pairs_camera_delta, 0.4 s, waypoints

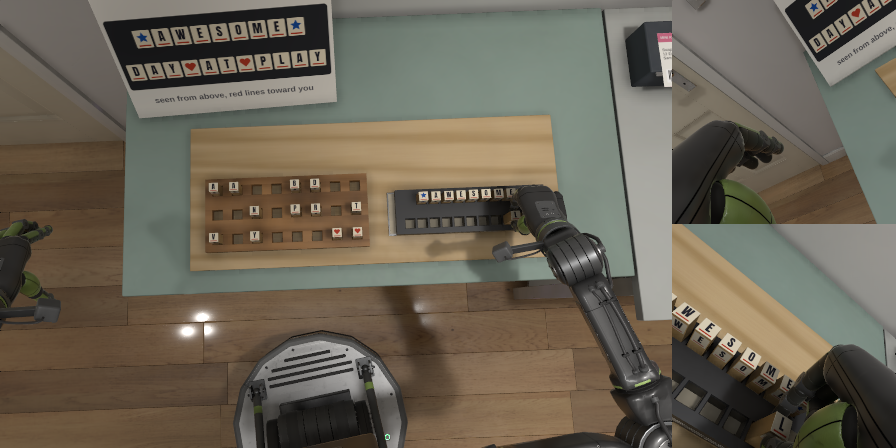R 345 -18 1003, 1 15 99, -4 -99 15, 6, tips 16 31 124, 16 58 126, 7 45 63, -10 43 56, -22 42 51. L -454 67 818, 1 15 99, 20 97 -15, 96, tips 15 12 123, 21 -106 124, 4 -106 125, -13 -107 122, -28 -104 102. Base. Camera 1060, -1 -15 -99

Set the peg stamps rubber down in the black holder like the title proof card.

R: position x=+0 y=+2 z=+11 rotation rx=-0.5 ry=+0.0 rz=+0.0 grip=-6 thumb thumb_x=+1 thumb_y=+14 thumb_z=-4 index index_x=+2 index_y=-14 index_z=-5 middle middle_x=+0 middle_y=+0 middle_z=+0 ring ring_x=+0 ring_y=+0 ring_z=+0 little little_x=+1 little_y=+0 little_z=+0 | base forward=+0 left=+0 turn_left=+0.0
